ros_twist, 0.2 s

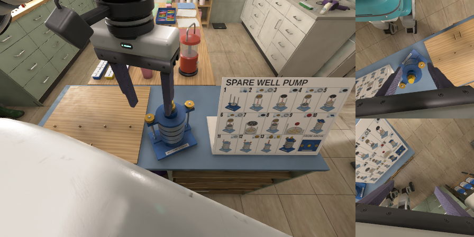R 361 -399 1201, 0 0 -100, -48 -88 0, 128. L 312 173 1110, 0 0 -100, -10 99 0, 80. Base. Head 23 54. Camera 137 28 1359, 54 23 -81, 39 -92 0

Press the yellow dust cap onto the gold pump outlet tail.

finished: true
